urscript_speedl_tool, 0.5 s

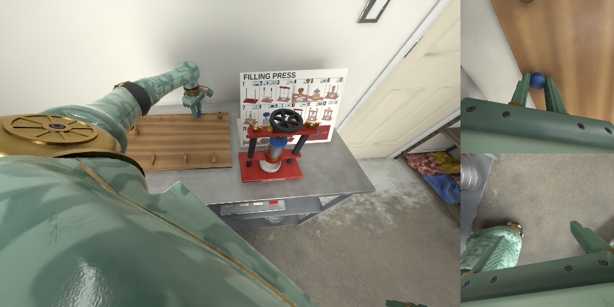R 526 636 -143, 0 100 0, 77 0 -64, 110. L -170 528 628, 0 100 1, -45 1 -89, 26. Base. Head 40 55. Camera 1358, 0 82 58, 100 0 0

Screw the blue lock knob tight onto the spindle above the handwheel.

speedl(in_tool([0.000, 0.000, 0.000, 0.00, 0.00, 0.00]), a=5) # right
rq_move(0) # right
speedl(in_tool([-0.001, -0.001, -0.062, -0.02, 0.01, 0.00]), a=5) # left
rq_move(226) # left
set_base([0.000, 0.000, 0.000])
set_head([0.00, 0.00])
